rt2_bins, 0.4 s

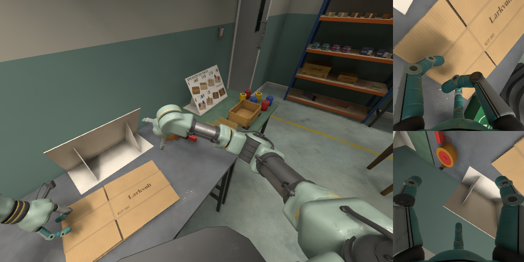R 665 -39 258, 71 13 -69, -34 92 -18, 142, tips 0 -82 146, 71 41 146, -70 41 147. L 469 342 88, 13 -43 -89, 10 -89 44, 52, tips 0 -23 111, 35 -19 147, -34 -19 147. Base. Head -18 40. Camera 107 -24 702, 73 -24 -65, -31 -95 0

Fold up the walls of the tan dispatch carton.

0 113 153 74 79 131 195 0 128 128 128 128 128 128 128 128 128 111 159 127 121 135 150 161 128 128 129 128 128 128 128 128 128 128 128 128 128 128
